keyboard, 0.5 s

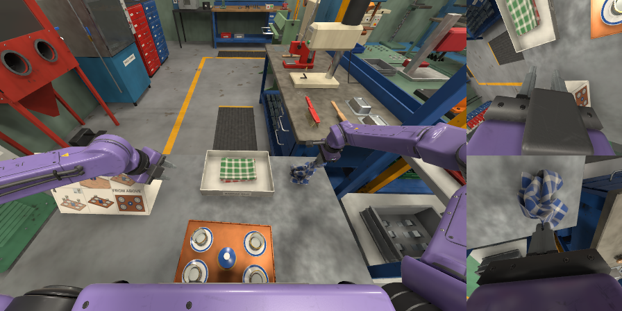R 408 583 454, 7 98 16, -2 -16 99, 3. L -225 450 306, 25 88 40, -46 47 -75, 33. Base. Head 0 50. Camera 1542, 0 77 64, 100 0 0

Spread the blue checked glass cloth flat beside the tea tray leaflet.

R> a48 r99 w25 i8 z2
